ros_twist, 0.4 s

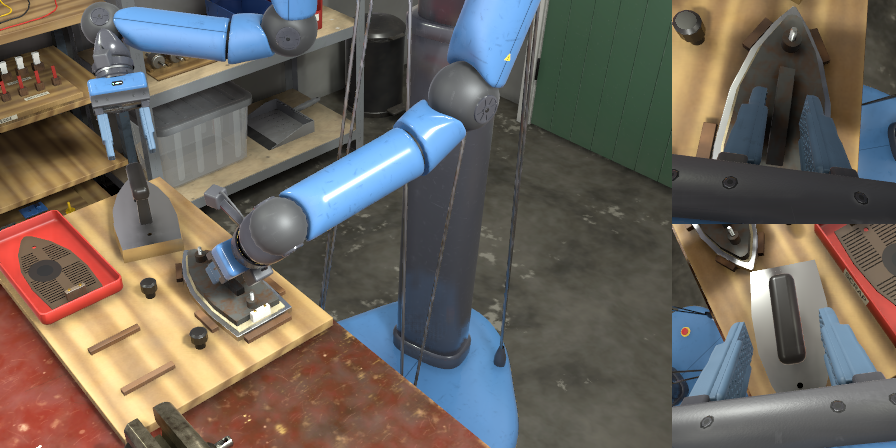R 354 -365 933, 42 55 -72, 80 -61 0, 57. L 439 -98 848, -19 -65 -74, -96 29 0, 30. Base. Camera 1129 570 1623, -67 -45 -59, -55 84 -1

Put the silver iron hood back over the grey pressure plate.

right_twist: {linear: {x: 0.010, y: 0.012, z: -0.021}, angular: {x: 0.00, y: 0.00, z: 0.00}}
right_gripper: {position: 0.053}
left_twist: {linear: {x: 0.050, y: 0.118, z: 0.105}, angular: {x: 0.00, y: 0.00, z: 0.19}}
left_gripper: {position: 0.038}
cmd_vel: {linear: {x: 0.000, y: 0.000}, angular: {z: 0.000}}
